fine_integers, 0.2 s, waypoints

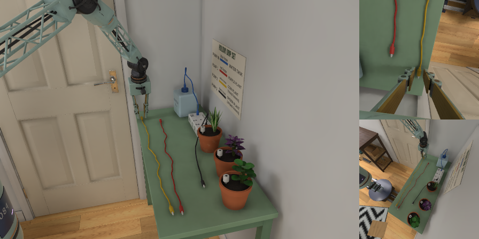R 656 732 41, -1 17 -99, -100 -4 1, 30. Camera 572 -754 776, 19 86 -47, 97 -22 -3
65583,73165,4067,-21767,20930,1943,3012

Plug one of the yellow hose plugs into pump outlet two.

65576,73167,2967,-21735,20905,1918,3009
